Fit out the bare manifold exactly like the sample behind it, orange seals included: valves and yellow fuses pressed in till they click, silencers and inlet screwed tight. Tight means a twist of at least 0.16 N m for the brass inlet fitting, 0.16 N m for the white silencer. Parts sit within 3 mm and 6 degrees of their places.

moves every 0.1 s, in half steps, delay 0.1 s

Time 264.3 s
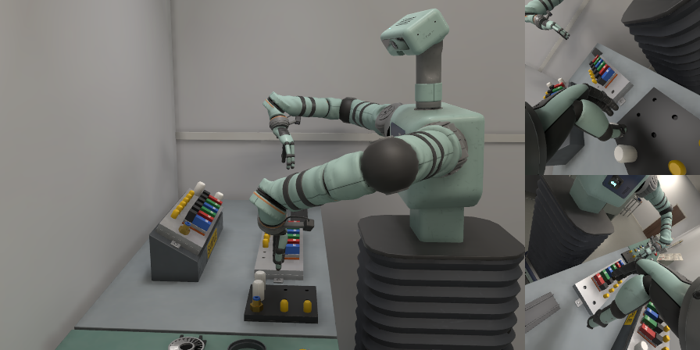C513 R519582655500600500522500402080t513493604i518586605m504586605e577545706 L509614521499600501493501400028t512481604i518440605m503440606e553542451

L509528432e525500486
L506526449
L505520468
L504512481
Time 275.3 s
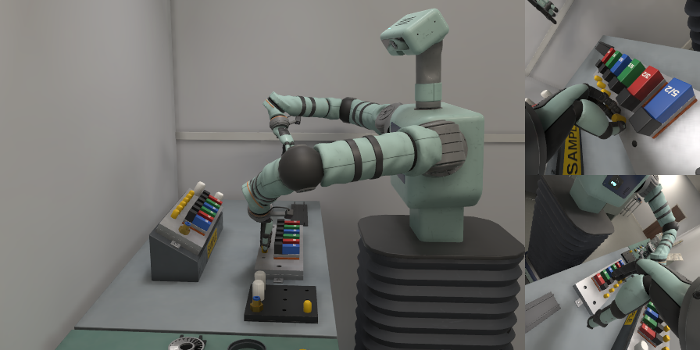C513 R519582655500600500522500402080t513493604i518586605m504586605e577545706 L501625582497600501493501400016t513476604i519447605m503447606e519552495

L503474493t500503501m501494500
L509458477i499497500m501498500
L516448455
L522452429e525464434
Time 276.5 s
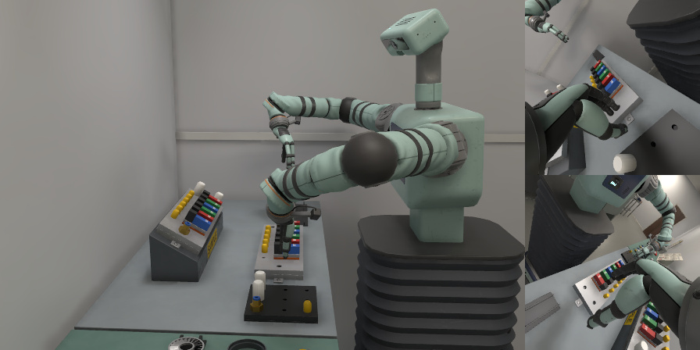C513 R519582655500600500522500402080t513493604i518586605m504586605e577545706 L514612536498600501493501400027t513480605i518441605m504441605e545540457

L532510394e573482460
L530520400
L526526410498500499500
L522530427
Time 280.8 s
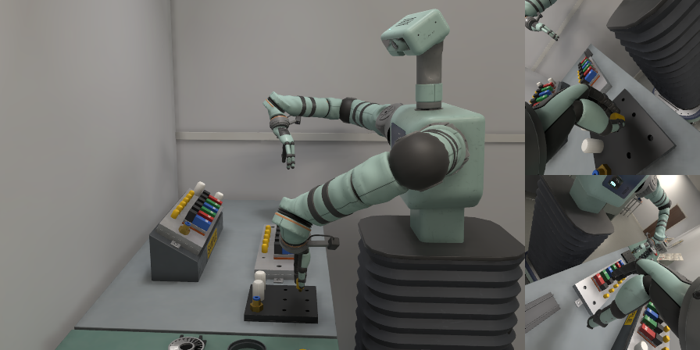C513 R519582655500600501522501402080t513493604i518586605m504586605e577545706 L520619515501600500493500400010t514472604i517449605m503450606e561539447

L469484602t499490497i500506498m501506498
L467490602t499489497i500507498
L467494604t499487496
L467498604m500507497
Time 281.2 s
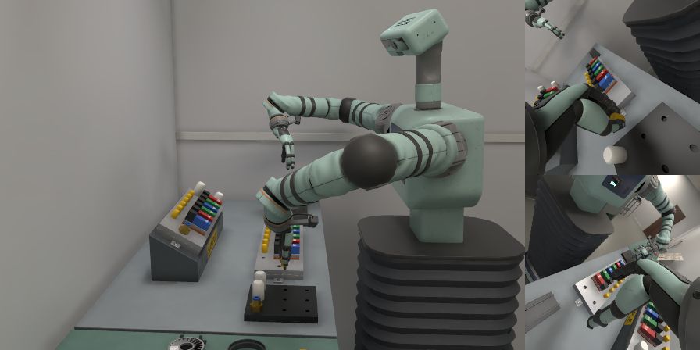C513 R519582655500600500522500402080t513493604i518586605m504586605e577545706 L512616538501600499493499400009t513472605i518450605m504450606e545541457

L467500604
L468504598e437510583
L472508591
L478514573
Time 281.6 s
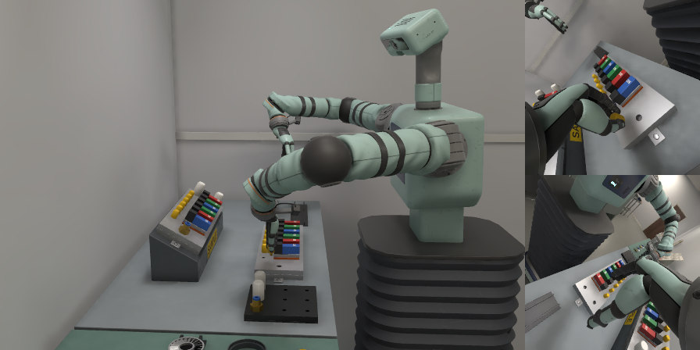C513 R519582655500600500522501402080t513493604i518586605m504586605e577545706 L504617560502600499493499400009t513472604i518450605m503450606e529544474

L482518556
L488514536
L494510518
L499506506
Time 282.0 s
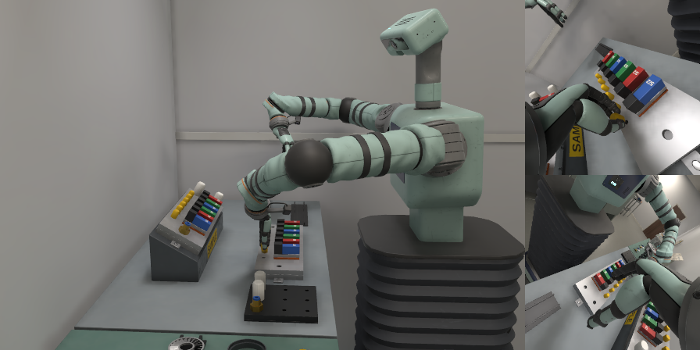C513 R519582655500600500522500402080t513493604i518586605m504586605e577545706 L500621572501600499493500400009t513472604i518450605m503450606e522549487

hold
L501498498500500502500
hold
hold
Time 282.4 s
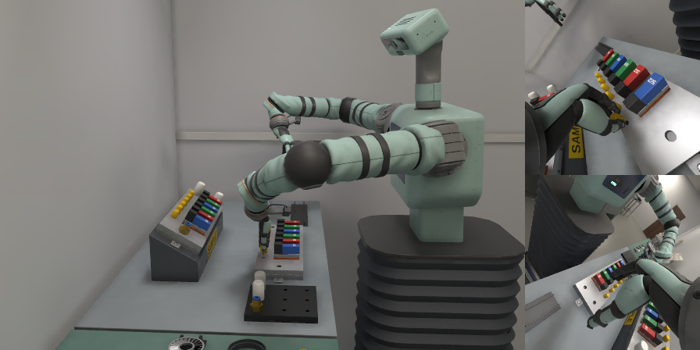C513 R519582655500600500522500402080t513493604i518586605m504586605e577545706 L500621572500600500493500400009t513472604i518450605m503450606e522549488

hold
hold
L503498495
hold
hold
L501496498
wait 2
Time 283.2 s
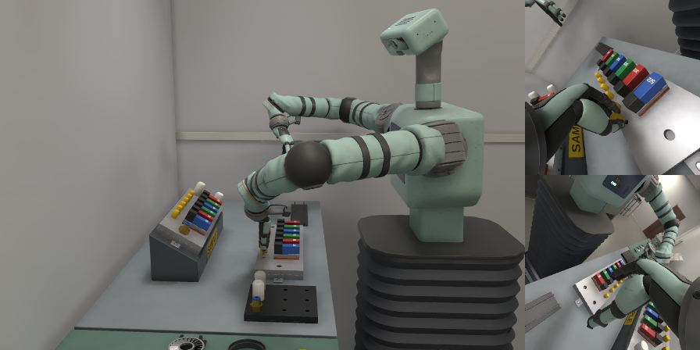C513 R519582655500600500522500402080t513493604i518586605m504586605e577545706 L500621572500600500493500400009t513472604i518450605m503450606e522549487

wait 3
L504504499503500503500
L504510499505500505500
L503510497
L503508497502500501500
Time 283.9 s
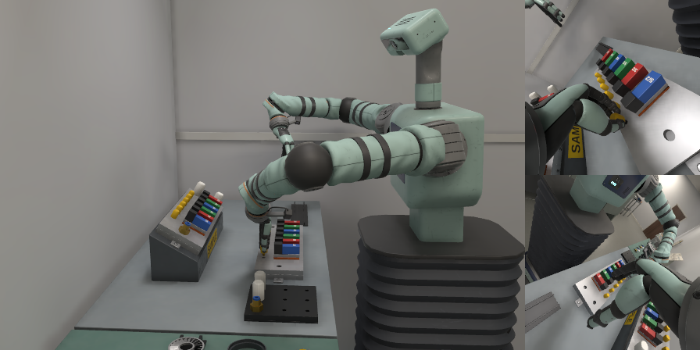C513 R519582655500600500522500402080t513493604i518586605m504586605e577545706 L500623572498600502493502400009t513472604i518450605m503450606e523551486

L504506499
L502504500500500502500
hold
hold
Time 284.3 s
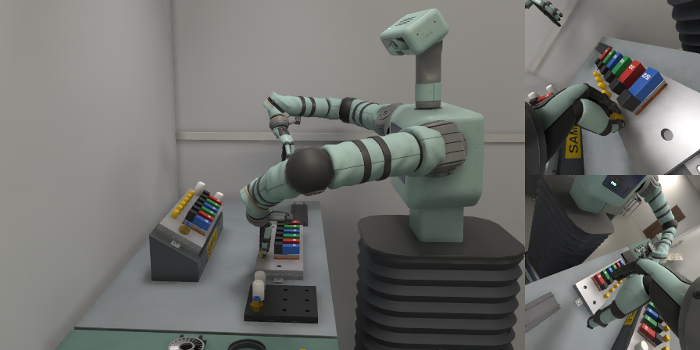C513 R519582655500600500522500402080t513493604i518586605m504586605e577545706 L500625572497600502493502400009t513472604i518450605m503450606e523552486

hold
L501502498t501482493i499510496m501509496
L501506498t501479492i499512495m501510495
L503508497t501482493i499510496m501509496
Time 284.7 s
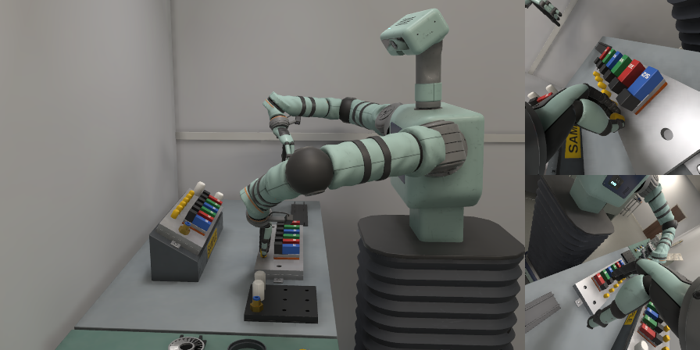C513 R519582655500600500522500402080t513493604i518586605m504586605e577545706 L500626572497600502493502400009t513471604i518450605m503450606e523552486

L504508499t500485495i499508497m500508496
L502512500t500483494i499509497m500509496
L501514498t501481493i500510496
Lt501479491i500511495m501509496
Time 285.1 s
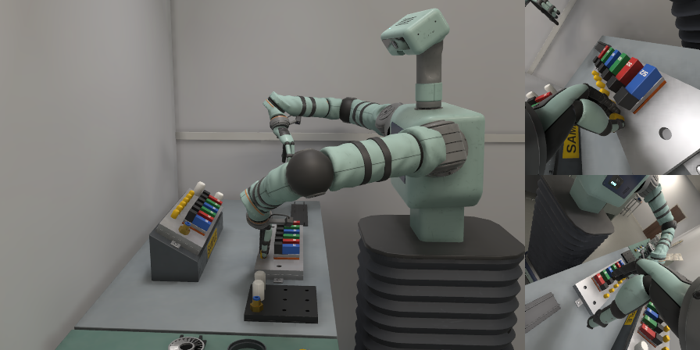C513 R519582655500600500522500402080t513493604i518586605m504586605e577545706 L500627572497600503493502400008t513472604i517451604m503450605e523553487

L501510498
L501506498t501479492i499511496
L501498498
L501494498
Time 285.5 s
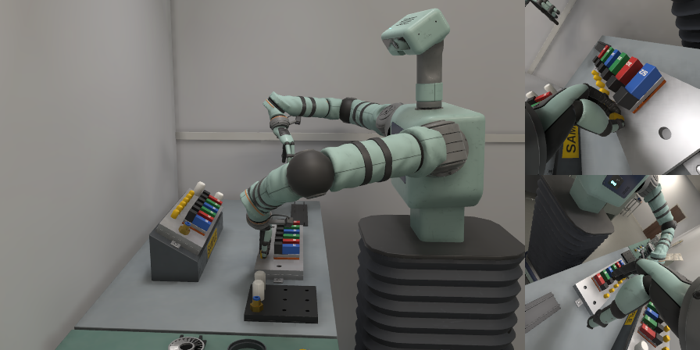C513 R519582655500600500522500402080t513493604i518586605m504586605e577545706 L500627572497600503493502400008t513471604i518451604m503450605e523553487

L501492498
L504492499
hold
hold
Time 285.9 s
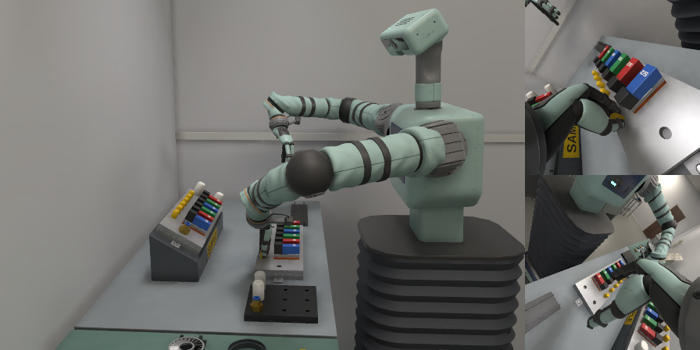C513 R519582655500600500522500402080t513493604i518586605m504586605e577545706 L500626572497600502493502400008t513471604i518451605m503450606e523553486

R501500485500504500500i500499500m500499500 Lt500484495i499509497m500508497
R499504471500508500500t499502500m500498500 Lt500495498i500503499m500503499
R497510451500514500500t500505501m500499500 Lt500501500i500499500m500499500
R493514434500518500500t500511502i499496501m500497500 L501494498t500501500
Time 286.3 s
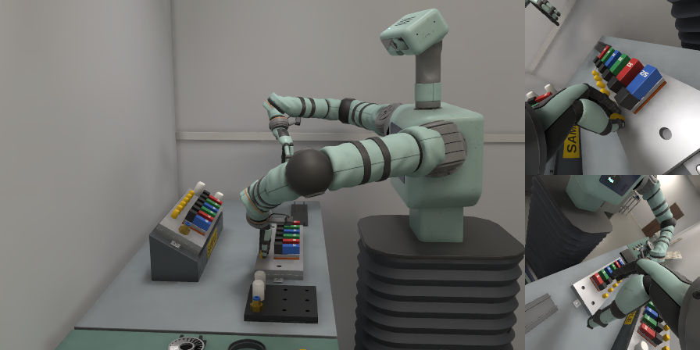C513 R518584651500600500518500402078t513494604i518585605m504585605e575547705 L500626572497600502493502400010t513472605i519451605m503449606e523552486

R488520416498522500500t500502500i500498500m499500500 L501494498500498500500t500501500i500498500m500498500
R486524405498528500500t500509501i500494501m500497500 L501494498t500502500i500497500m500498500
R484524399500530502500t500498499i500501499m500498500 L501484498t500505499i500494500m500494499
R486524398500528502500t500500499i500498499m500495500 L502474491500498500500t500506499i500493500m500494499e501478494
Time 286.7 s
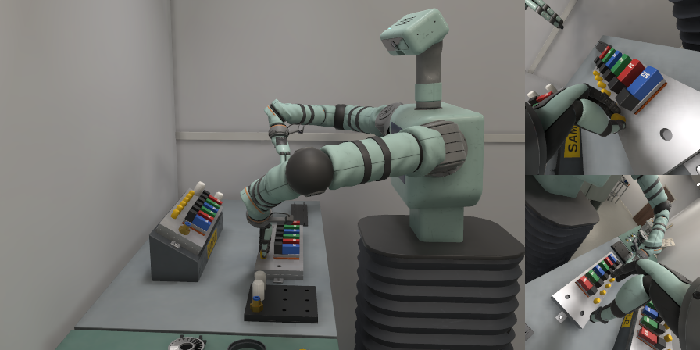C513 R515588635501600500502500400069t513501605i518581606m503584605e569552703 L500625572497600502493502400014t513474605i519448605m503447606e523552486

R486522398499528502500i500498499m500496500 L499464471500490500500t500504500i499496500
R486524397499530502500t500506500i500496501 L496460448500482500500i499498500
R486524397499528502500t500502500i500498500 L492456424500476498500
R488522396499528502500t500506500i500496500m500498500 L490454408500470498500
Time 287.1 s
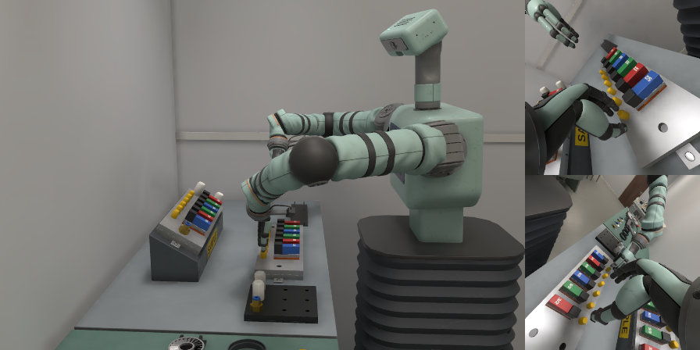C513 R512594614501600501480501402064t513502604i518578605m504579605e556558695 L499619566497600502501502400025t513479604i518443605m503441605e525545481

R486522398499530502500t500516500i500489500m500494500 L490454399500468498500m500501500
R486524398499530502500t500502500i500499500m500496500 L490456399500468498500e558458435
R486526398499528502500t500502500i500499500m500498500 L489456400498468499500
R485526401499528502500t500495500i500500499m500498500e450534411 L487456400498466499500
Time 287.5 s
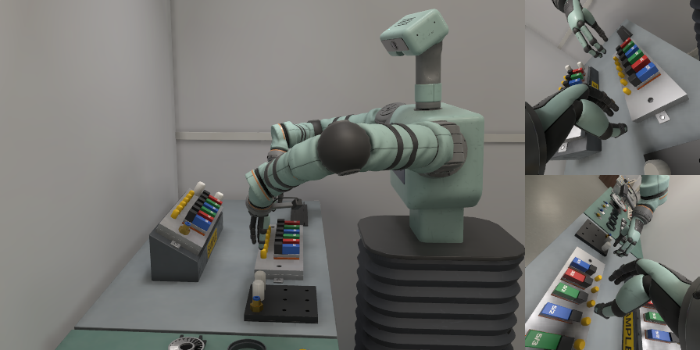C513 R508601589501600501457501410049t513511605i518572606m504574605e539564676 L497608542497600502527502404025t513479605i518442605m503442605e541534462

R485524401499530502500t500500499i500500499m500499500 L489456400500466498500
R487524400499530502500t500509499i500496500m500497500 L489456400500468498500
R487524400500530502500t500501500i500497500m500496500 L489456400500468498500
R485524401500528502500t500507500i500493500 L489454402498466499500
